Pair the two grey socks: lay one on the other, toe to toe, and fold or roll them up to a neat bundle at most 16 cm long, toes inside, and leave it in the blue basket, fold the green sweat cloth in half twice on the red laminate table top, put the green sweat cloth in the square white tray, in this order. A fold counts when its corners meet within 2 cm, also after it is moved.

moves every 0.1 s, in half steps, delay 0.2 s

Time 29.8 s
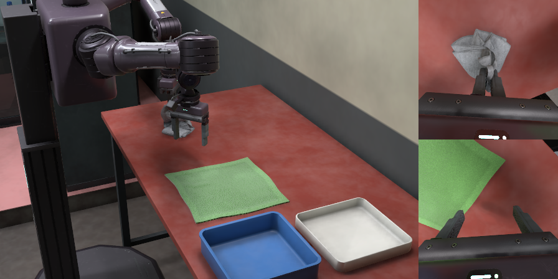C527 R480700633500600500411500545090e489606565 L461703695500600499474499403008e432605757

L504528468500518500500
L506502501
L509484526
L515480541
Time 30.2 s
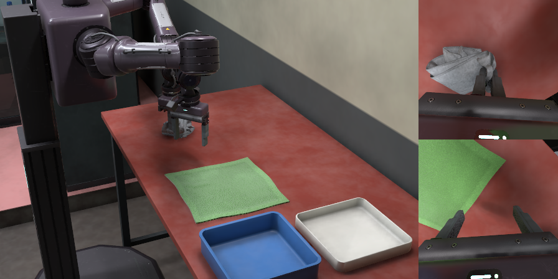C527 R480700633500600500411500545090e489606565 L463713683500600500455500411008e442610746

L520496546
L522514545
L517526538
L513530531500500498508
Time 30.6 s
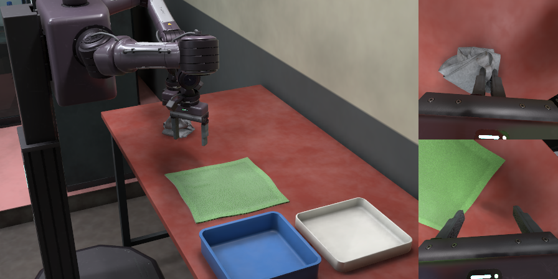C527 R479700633500600500411500545090e489606565 L466710690500600500455500411008e438608750

L508520524
L506508521500500500524
L508502522
L508500522500500500527
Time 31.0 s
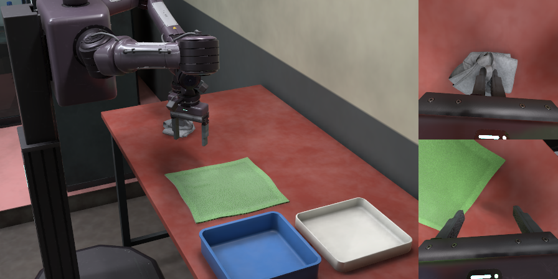C527 R480700633500600500411500545090e489606565 L470716697501600499455500411008e436611753

L508496522
L509494520500500500504
L505492515
R498498502500500500504 L501486508
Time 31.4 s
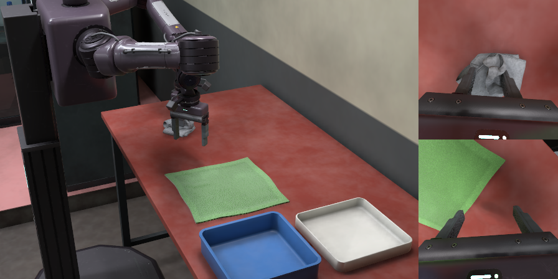C527 R480700633500600500411500545090e489606565 L472716702500600499455500411050e434610755

R497500506 L497474508
R495500515500500500507 L496462511500498498500e489474506
R490500541 L494454521500482500500
R486500565500500500510 L492454535500462500500
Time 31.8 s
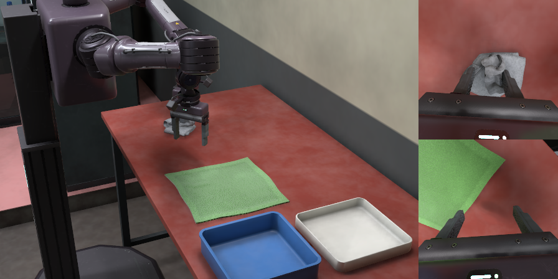C527 R480700634500600500411500545090e490606566 L473713704500600499455500411049e433608756

R484500574 L490460545500438500500
R484500576500500500504e520490589 L489466549500420500500
R484500574e514488588 L487470550500412500500
R485500572500500500504e511494585 L486472552500410500497e457496527
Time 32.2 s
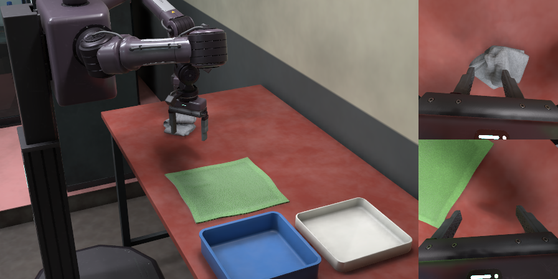C527 R477700646500600500411500545101e495605580 L472703711501600500481500402049e426604761

R487500573 L486476552500410500500e462478517
R487502571 L486480554500410502500e462484517
R487502571 L488480555500410500500e460496519
R487502573 L488482555500410500497e463492516
